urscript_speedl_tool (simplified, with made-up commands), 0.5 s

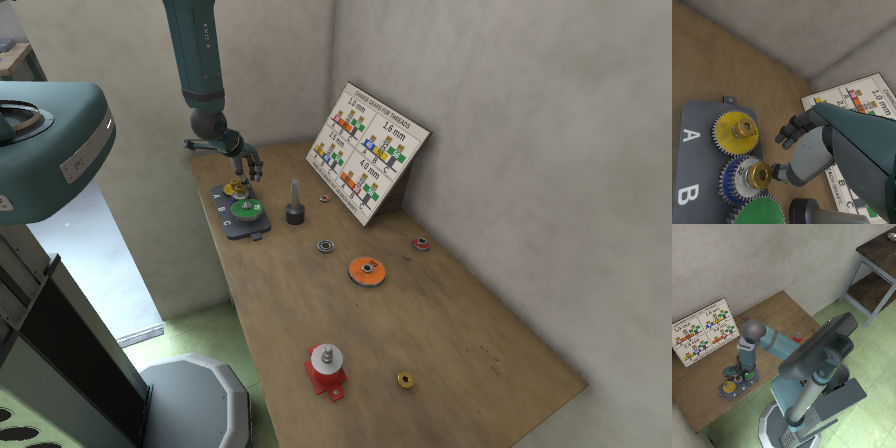R -204 494 766, 13 99 -4, 33 0 95, 29, tips 9 25 123, 24 68 125, 6 69 125. Base. Camera 571, 5 64 77, 100 -8 0

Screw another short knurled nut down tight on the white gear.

speedl(in_tool([-0.005, -0.021, 0.001, -0.03, -0.10, -0.13]), a=5)
rq_move(153)
set_thumb([0.010, -0.003, 0.002])
set_index([0.000, 0.000, 0.000])
set_middle([0.000, 0.000, 0.000])
set_base([0.000, 0.000, 0.000])
